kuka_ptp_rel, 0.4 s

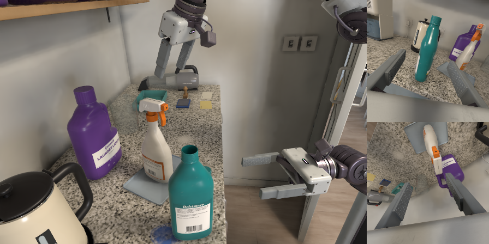R joints -31 143 24 102 -74 16 -153, 492 -469 1264, 11 -40 -91, 96 26 0, 73. L joints 36 -4 -108 94 77 -34 -169, 460 -212 1071, 87 -50 0, -50 -87 0, 91. Torso joints 863. Camera 806 1 1426, -52 -70 -49, -79 61 -4

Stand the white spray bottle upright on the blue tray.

R: PTP_REL {A1 0.49, A2 -0.07, A3 -0.01, A4 0.46, A5 -0.18, A6 -0.04, A7 0.57}
L: PTP_REL {A1 -0.02, A2 0.01, A3 -0.03, A4 0.09, A5 0.08, A6 0.03, A7 -0.10}
